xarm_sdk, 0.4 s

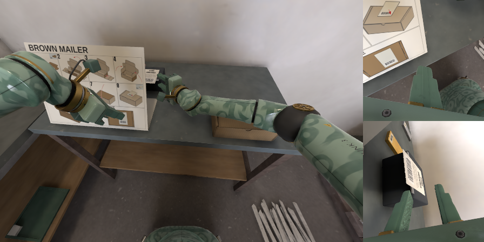R 694 90 106, 77 62 -10, 14 -1 99, 35. L 462 193 144, 36 -35 -87, -69 -72 1, 0. Base. Head 0 52. Camera 185 0 465, 62 0 -78, 0 -100 0
right.set_servo_cartesian([694.0, 90.5, 106.3, 95.8, -5.4, 128.3])
right.set_gripper_position(270)
left.set_servo_cartesian([461.9, 193.2, 144.0, 179.6, -30.0, -43.5])
left.set_gripper_position(0)
base.move(0.0, 0.0, 0.0)
head.move(0.0, 51.6)

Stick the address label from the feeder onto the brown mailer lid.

right.set_servo_cartesian([715.3, 127.6, 78.0, 95.9, -5.4, 128.1])
left.set_servo_cartesian([461.9, 193.2, 143.9, 179.6, -30.0, -43.5])
left.set_gripper_position(2)
base.move(0.0, -0.1, 0.0)
